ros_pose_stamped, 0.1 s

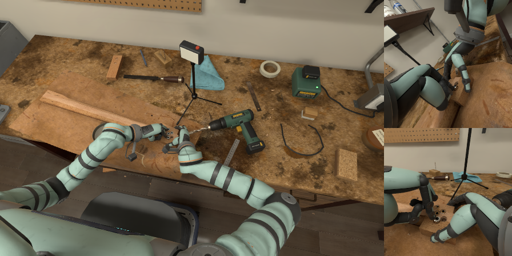R 423 -40 26, 17 69 -71, 97 -23 1, 67, tips 12 -3 105, 18 77 106, 3 77 106. L 406 -13 46, 16 -31 -94, -66 67 -33, 0, tips 18 -37 67, 14 -42 105, 5 -36 62. Base. Camera 119 -211 750, 44 12 -89, 20 -98 -4
right_pose: {position: {x: 0.4229, y: -0.0401, z: 0.0262}, orientation: {x: -0.723, y: -0.576, z: -0.302, w: 0.234}}
right_gripper: {position: 0.0670}
right_thumb: {thumb_x: 0.0122, thumb_y: -0.0026, thumb_z: 0.1046}
right_index: {index_x: 0.0176, index_y: 0.0767, index_z: 0.1063}
right_middle: {middle_x: 0.0026, middle_y: 0.0772, middle_z: 0.1060}
left_pose: {position: {x: 0.4061, y: -0.0130, z: 0.0465}, orientation: {x: -0.366, y: 0.914, z: -0.174, w: 0.016}}
left_gripper: {position: 0.0000}
left_thumb: {thumb_x: 0.0176, thumb_y: -0.0367, thumb_z: 0.0675}
left_index: {index_x: 0.0140, index_y: -0.0424, index_z: 0.1052}
left_middle: {middle_x: 0.0051, middle_y: -0.0362, middle_z: 0.0621}
base: {forward: 0.0000, left: 0.0000, turn_left: 0.000}

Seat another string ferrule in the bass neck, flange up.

right_pose: {position: {x: 0.4227, y: -0.0401, z: 0.0265}, orientation: {x: -0.723, y: -0.576, z: -0.301, w: 0.234}}
right_gripper: {position: 0.0518}
right_thumb: {thumb_x: 0.0158, thumb_y: 0.0240, thumb_z: 0.1046}
right_index: {index_x: 0.0177, index_y: 0.0606, index_z: 0.1063}
right_middle: {middle_x: 0.0024, middle_y: 0.0691, middle_z: 0.1056}
left_pose: {position: {x: 0.4060, y: -0.0106, z: 0.0455}, orientation: {x: -0.367, y: 0.914, z: -0.173, w: 0.016}}
left_thumb: {thumb_x: 0.0181, thumb_y: -0.0372, thumb_z: 0.0678}
left_index: {index_x: 0.0131, index_y: -0.0461, index_z: 0.1051}
left_middle: {middle_x: 0.0051, middle_y: -0.0361, middle_z: 0.0620}
base: {forward: -0.0001, left: -0.0001, turn_left: 0.000}
